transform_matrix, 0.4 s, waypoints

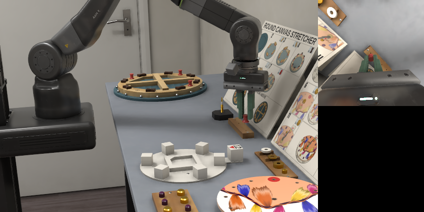R 581 -327 63, 0 0 -100, -81 59 0, 14. Base. Camera 161 -1666 488, 13 95 -27, 99 -15 -5
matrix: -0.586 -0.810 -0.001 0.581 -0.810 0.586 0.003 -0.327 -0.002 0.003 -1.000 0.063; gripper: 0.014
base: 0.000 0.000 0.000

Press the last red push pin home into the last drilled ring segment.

matrix: -0.587 -0.810 0.004 0.565 -0.810 0.587 0.005 -0.292 -0.006 0.000 -1.000 0.099; gripper: 0.000
